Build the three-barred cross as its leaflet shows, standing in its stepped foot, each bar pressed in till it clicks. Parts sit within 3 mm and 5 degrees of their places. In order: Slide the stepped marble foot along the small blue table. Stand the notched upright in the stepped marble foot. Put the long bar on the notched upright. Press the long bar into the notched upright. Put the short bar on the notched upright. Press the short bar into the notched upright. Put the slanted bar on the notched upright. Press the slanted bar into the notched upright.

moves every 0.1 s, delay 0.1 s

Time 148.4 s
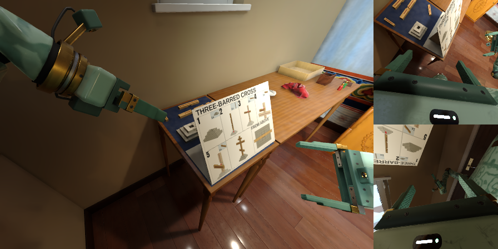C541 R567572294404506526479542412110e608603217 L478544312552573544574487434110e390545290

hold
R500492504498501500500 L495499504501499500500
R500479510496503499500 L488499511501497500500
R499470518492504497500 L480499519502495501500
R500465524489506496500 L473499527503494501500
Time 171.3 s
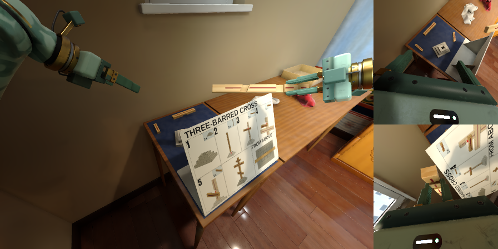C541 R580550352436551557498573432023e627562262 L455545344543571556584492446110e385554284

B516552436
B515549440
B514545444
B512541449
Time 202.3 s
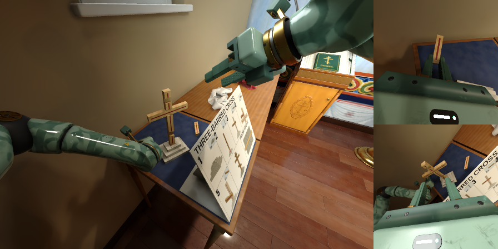C541 R517535331444564553582539541046e612529283 L443612347449552569582504557015e407549300

L504476502510513511500
L504475501510513511500
L505474500510513511500
L505473500511512510500
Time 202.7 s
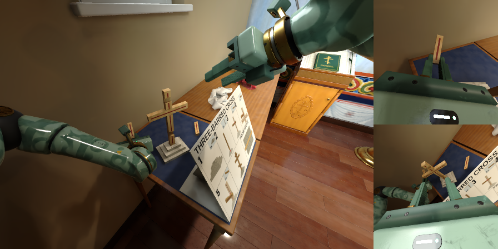C541 R517535331444564553582539541046e612529283 L444601347458533584591511541015e405546300

L505471500511512510500e491495495
L506470499511511511500e488500493
L507468498512511511500e487502492
L508466497513511510500e487500492
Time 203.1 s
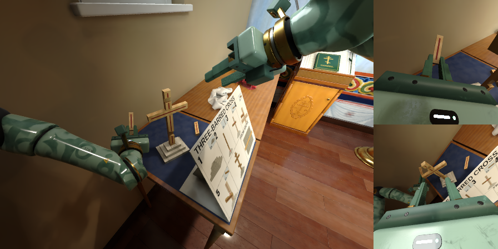C541 R517535331444564553582539541046e612529283 L447589348471513595594520526015e401544298

L509464496513510510500e489497493
L511462495514509511500e490496494
L513458494515508511500e490496494
L514455492515507511500e493496495
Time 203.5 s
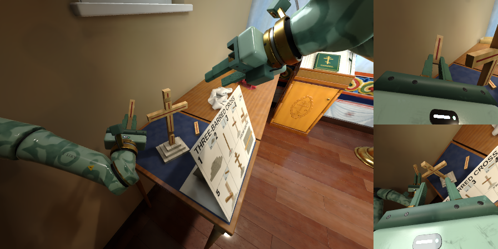C541 R517535331444564553582539541046e612529283 L451574346485491599594531517015e396543294

L517453490515504512500e496497498
L520453488514501513500
L523457487512498515500
L525464487509496516500
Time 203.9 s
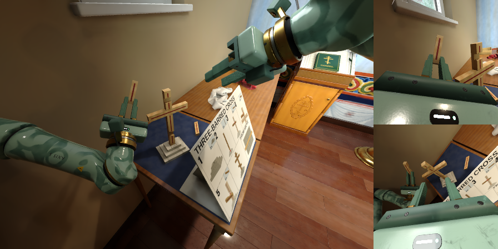C541 R517535331444564553582539541046e612529283 L458554342495469595588543519015e395541294

L525476489505495517500e518500511
L523487491501494518500e517505510
L521497493498494518500e516505509
L519503494496495518500e514506507
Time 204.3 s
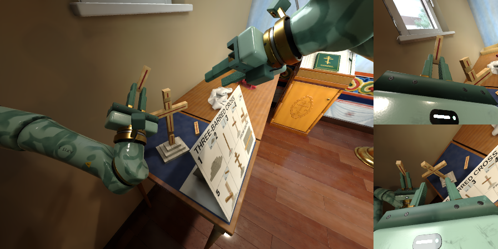C541 R517535331444564553582539541046e612529283 L468543338498461592573562529015e402540298

L517509496494497518500
L515513498493498518500
L513515500493499517500
L512517501493500517500
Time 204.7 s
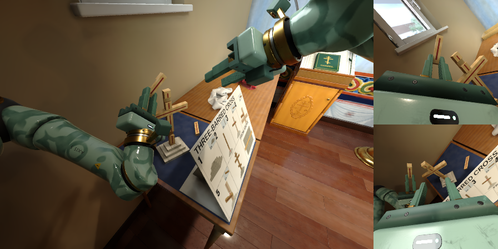C541 R517535331444564553582539541046e612529283 L476547336502468595551582526015e408541301

L510518502492501517500
L508518504491501517500
L507518505491502517500
L505517506491502517500
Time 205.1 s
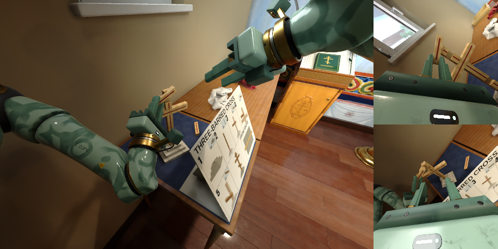C541 R517535331444564553582539541046e612529283 L480554337510480598528595516015e412535302

L502515508491503517500
L499512509491503515500
L497506507493502510500e498482493
L498502503e493496497
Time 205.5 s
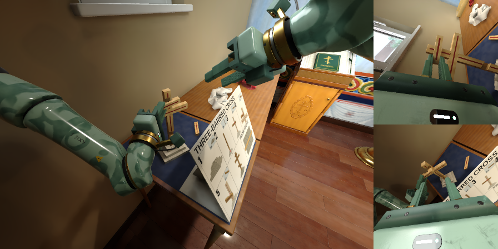C541 R517535331444564553582539541046e612529283 L481561341517496598504600503015e414522301

L499500501e497501499
L499501501e498502500
Le499500499
hold
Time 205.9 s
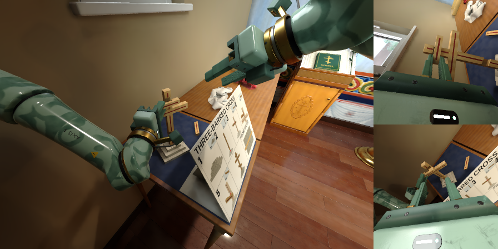C541 R517535331444564553582539541046e612528283 L481562342518500598501600500015e412520300

hold
L500501500
hold
L501498501499500500500
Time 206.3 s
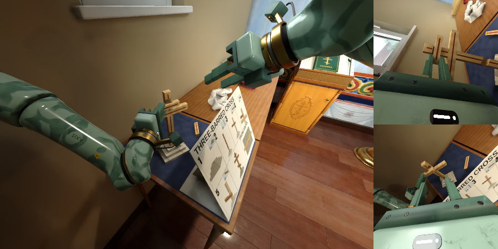C541 R517537332444564553582539541046e612530283 L481564342518500598501600500015e412523301

L502497503
L502497504499499500500
L501497505
L498498506499499500500
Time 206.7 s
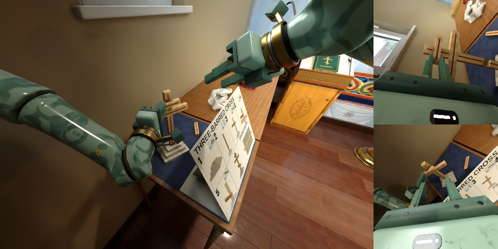C541 R517536332444564553582539541046e612529283 L481563344517501598501600499015e413521301

L496499506499500499500e492502497
L495499506499500499500e489503497
L495499506e490502497
L495501507499500500500e491504498
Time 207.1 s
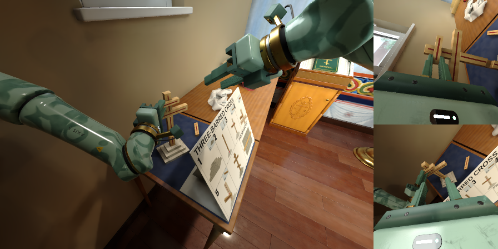C540 R517537332444564553582539541046e612530283 L480563347517502599502600498015e411522300

L496499506e490502497
L495500506499500500500e491505497
L496498505e492501497
L498500501
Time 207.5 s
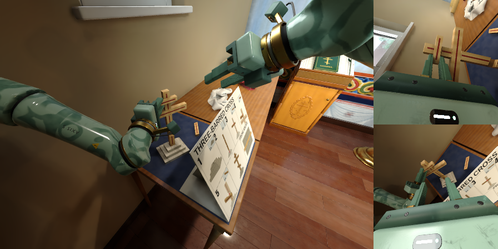C541 R517537332444564553582539541046e612530283 L478563350517503599502600496015e407523298

L501499498502500500500
L502500496503500501500
L502499496
L502499497501500501500
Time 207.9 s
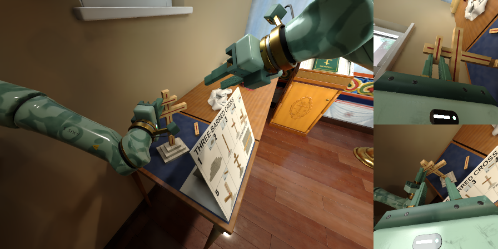C541 R517537332444564553582539541046e612530283 L478564350517502598501600498015e406525299

hold
L500500499
hold
hold
L503500495
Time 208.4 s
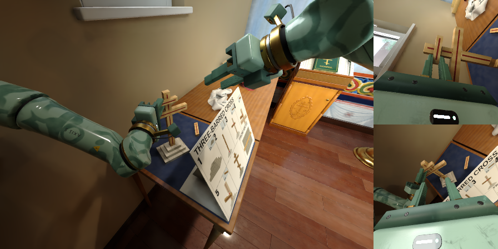C541 R517537332444564553582539541046e612530283 L479564349517501599500600499015e407526299

L505499492
L506499490
L507499490
L505500492
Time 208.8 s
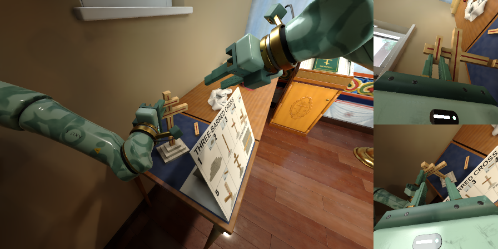C541 R517537332444564553582539541046e612530283 L480563346517501598500600499015e408527300

L503500495
L502499497500500499500
hold
hold
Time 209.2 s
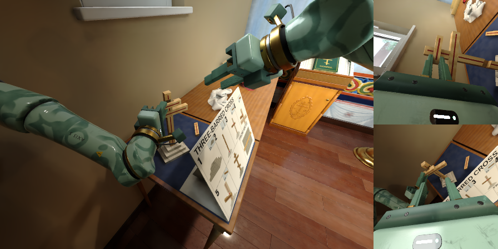C541 R517537332444564553582539541046e612530283 L482563344517501599501600499015e409529301

hold
L498500502
L497501504499501499500
L497500505499502499500
L496499506499501499500
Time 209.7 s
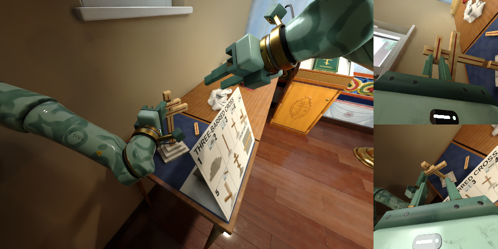C541 R517537332444564553582539541046e612530283 L482564345518502598501600498015e409528301

L495500506
L495500507499500499500
L495499507
L495499506499500500500
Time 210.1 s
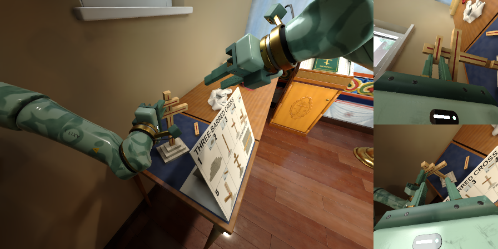C541 R517537332444564553582539541046e612530283 L480564348519503598503600497015e407526299

L496500506499500500500
L496500505
L499499501
L501499497501500501500
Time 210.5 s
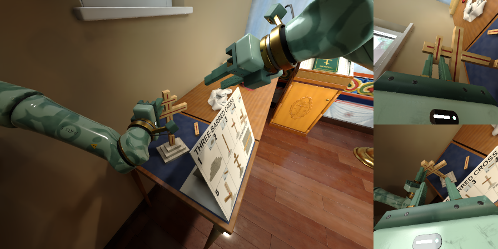C541 R517537332444564553582539541046e612530283 L478564351519504598503600495015e405525298

L503499495502500501500
L503499495503500501500
hold
hold
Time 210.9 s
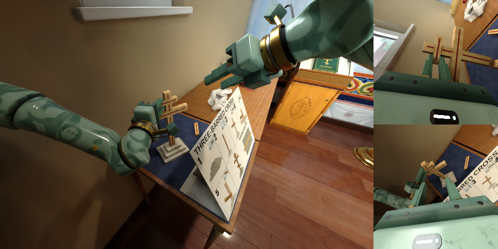C541 R517537332444564553582539541046e612530283 L479564349519502598502600498015e406526299

hold
L500500499500500500517
hold
hold
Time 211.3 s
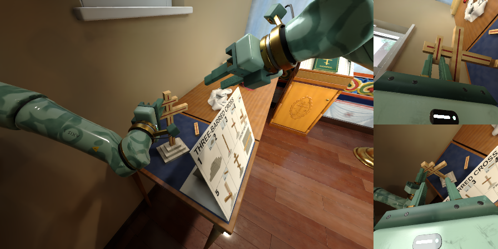C541 R517537332444564553582539541046e612530283 L479564349519501598501600498031e406526299

hold
L502499494
L505499484
L508496481497501497500
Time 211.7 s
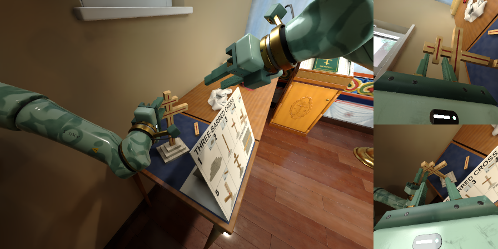C541 R517537332444564553582539541046e612530283 L479564347519501598501600498032e406526299

L508491488492502492500
L507488496488502489514
L505487501486503488500
L504487504485503489500
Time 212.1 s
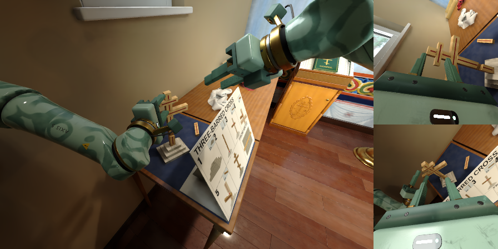C541 R517537332444564553582539541046e612530283 L483560343522512597513598485046e405525298

L502488505484503490500
L501489505484503490500
L500491505484503491500
L499493505483502491500
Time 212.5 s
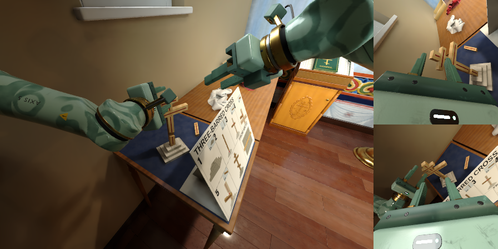C541 R517537332444564553582539541046e612530283 L483556346529530591527589462046e399517293

L497494504483502492500
L497495503483501492500
L496497502483500492500
L495499501483500491500
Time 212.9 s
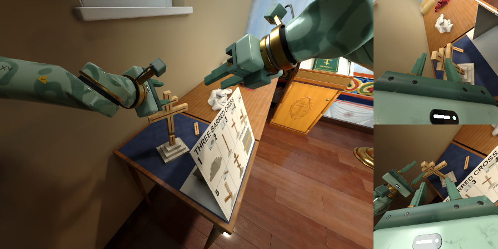C541 R517537332444564553582539541046e612530283 L482554348535549580536572441046e395513287

L495500501483500491500
L495501501484500491500
L495501500484499490500
L495503500484499490500
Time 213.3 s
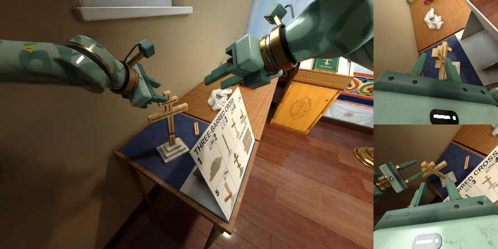C541 R517537332444564553582539541046e612530283 L481554348541560568544553427046e391511284

L495504501484499489500
L496505501485499489500
L498505501486499488500
L500507502486499488500
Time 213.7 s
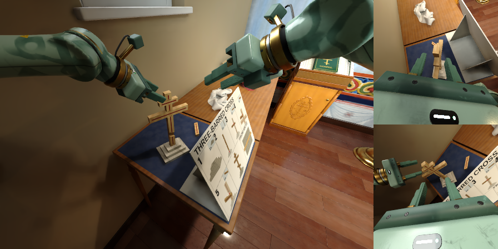C541 R517537332444564553582539541046e612530283 L479556349552568552552523418046e388514282

L504510504487500488500
L509514507490500491500e504510508
L514517510495500496500
L515516510
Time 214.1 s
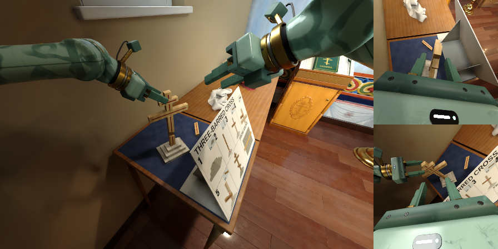C541 R517537332444564553583539541046e612529283 L481560351562567541555500416046e389518284

L513512507
L508508504
hold
hold
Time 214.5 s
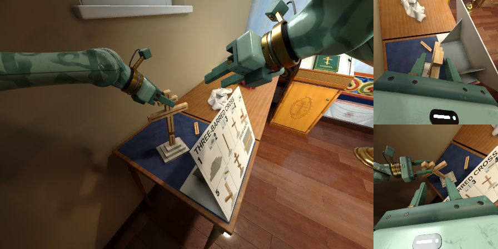C541 R517536332444564553582539541046e612529283 L486565354562567540555500416046e393520289

hold
L500499499500500500460
L500500500500500500460
L500500500500500500471
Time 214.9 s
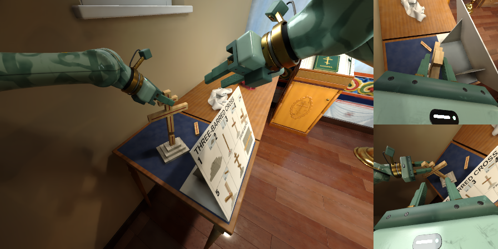C541 R517536332444564553582539541046e612529283 L486565354562567540555500416017e393520289

hold
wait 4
L500500500501500500530
hold
hold
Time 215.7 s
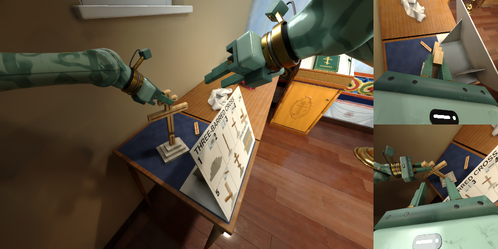C541 R517536332444564553582539541046e612529283 L486565354562567540555500416020e393520289

hold
L496495496
L490488492
L487477488502500500500
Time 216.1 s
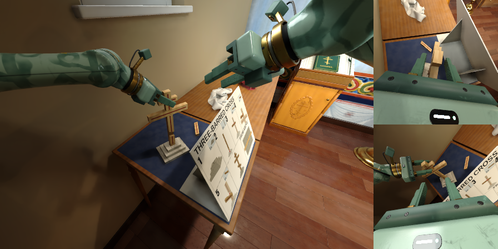C541 R517536332444564553582539541046e612529283 L485565353562567541555500416046e393520289

L491465485505500499500e487487483
L506464484509500499500e495481487
L527472485514502500500
L540492489515503502508
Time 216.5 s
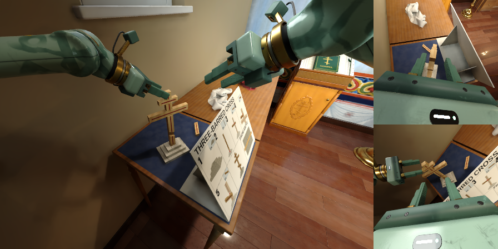C541 R517536332444564553582539541046e612530283 L483552348563563546555506417046e388515283

L542515494513503502500
L538532498511502502500
L532541502509500501500
L526545506507498501500
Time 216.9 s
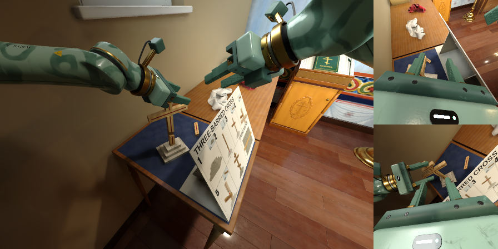C541 R517536332444564553582539541046e612529283 L500557345563555555551525418054e398514290

L522548510505496500500
L518549513503494500500
L515549516502491499500
L512549519500488498500
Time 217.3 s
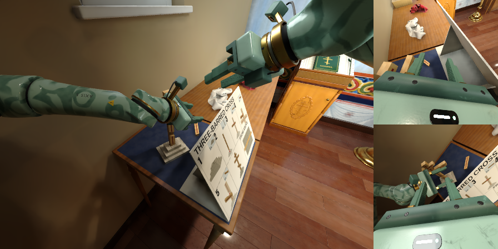C541 R517536332444564553583539541046e612529283 L510576349559551562555531422054e408531301

L510548521499485497500
L507545522498483496500
L504540523496482496500
L502533522495481496500
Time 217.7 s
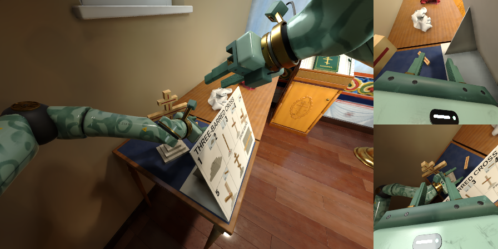C541 R517536332444564553583539541046e612529283 L515596358548550572571527435054e420550305

L500529521495481496500
L498525520495482495500
L497522519495482495500
L497520517495482496500
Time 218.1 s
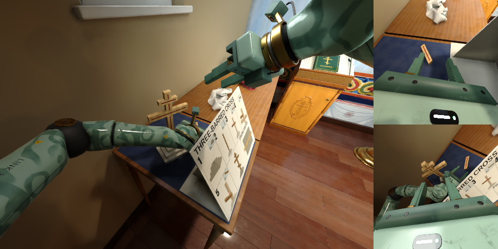C541 R517536332444564553583539541046e612529283 L516608367531552579587518454054e431560305

L497518516495482496500
L496517515494482496500
L495517514494482495500
L495516512494482495500
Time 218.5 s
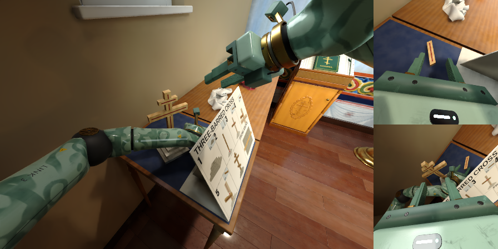C541 R517536332444564553583539541046e612529283 L516616375514557581597509477054e443566304

L495516510494482496500
L496513506495486497500
L496508502497492498500
L497504501498496499500
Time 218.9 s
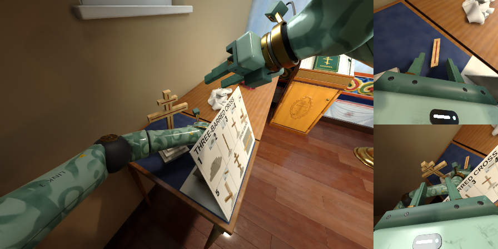C541 R517536332444564553583539541046e612529283 L514622379499563578600501501054e454569301

hold
hold
hold
hold
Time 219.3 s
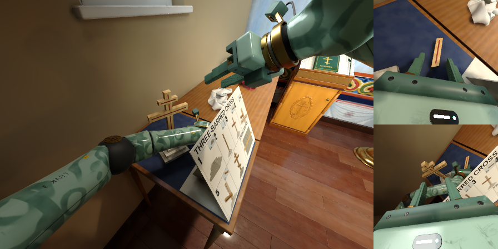C541 R517536332444564553582539541046e612529283 L514623380496564576600500504054e456570301

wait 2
L501509501
L502517502499500500500
L502517502498501500500
L502511502
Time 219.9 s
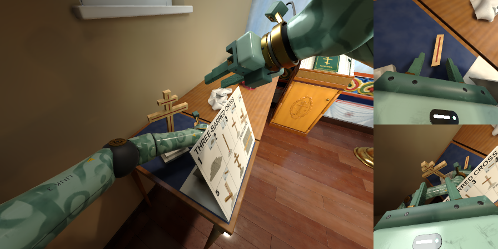C541 R517537332444564553582539541046e612529283 L514628380496565576600501504054e458571300

L501506500
hold
hold
L500500500500500500460
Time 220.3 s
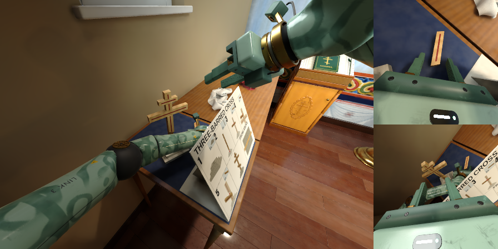C541 R517536332444564553582539541046e612529283 L515631381497566575600501503054e460572299

L500500500500500500460
L500499499500500500460
L500499499500500500490
L500499500500500500490
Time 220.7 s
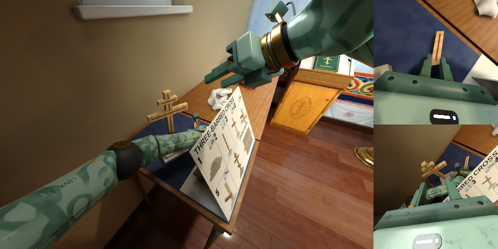C541 R517536332444564553582539541046e612530283 L515631381497566575600501503019e461572299

L500499500500500500490
hold
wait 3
L500489499501501500500
L500479499501503501500
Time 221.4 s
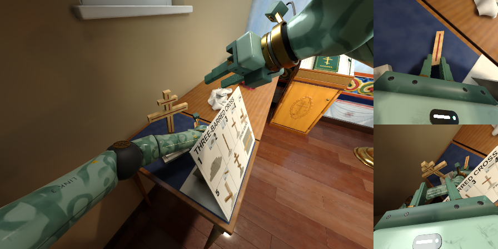C541 R517536332444564553582539541046e612530283 L515631381497566575600501503019e461572299

L500476497502509504500
L501479495504514506500
L502484492506516507500
L502486490506517507500
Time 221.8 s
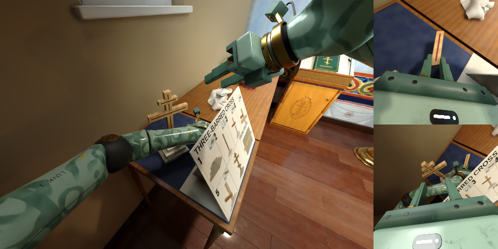C541 R517536332444564553582539541046e612530283 L515622379503563577599506491019e452569302

L501489488506517508500
L500490487507516508500e477490505
L499492486507516508500
L499493485507515509500
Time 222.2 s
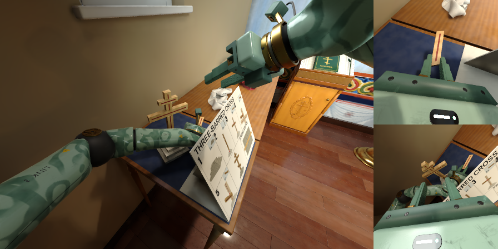C541 R517536332444564553582539541046e612530283 L515617374516556581593519468019e442565304

L498494484508515509500
L497495483508514509500
L496495483508513510500
L495495483509513511500
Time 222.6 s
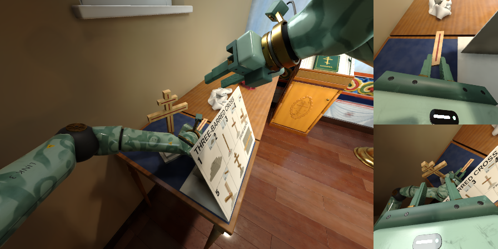C541 R517536332444564553582539541046e612529283 L515614367528550582580535452019e433562305

L494495483510513511500
L493496483510512511500
L492496482509510512500
L491495483510509513500
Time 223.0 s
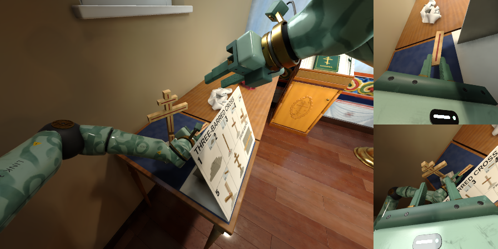C541 R517536332444564553582539541046e612529283 L512612360536543583563555444019e426560305

L489495483510508514500
L488495483510507514500
L487494484510506515500
L485494484510505516500
